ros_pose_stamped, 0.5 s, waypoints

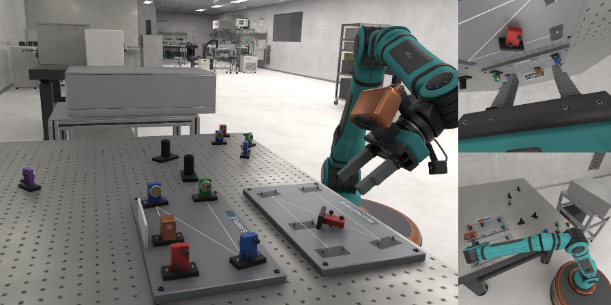R 695 663 118, 73 -22 -65, 30 96 1, 60. Base. Camera 1235 1165 354, -47 -84 -26, -88 48 3
pose: {position: {x: 0.6946, y: 0.6632, z: 0.1184}, orientation: {x: 0.138, y: 0.897, z: -0.059, w: 0.416}}
gripper: {position: 0.0600}
base: {forward: 0.0000, left: 0.0000, turn_left: 0.000}

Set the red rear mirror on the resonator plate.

pose: {position: {x: 0.6763, y: 0.6553, z: 0.0931}, orientation: {x: 0.374, y: 0.821, z: -0.176, w: 0.394}}
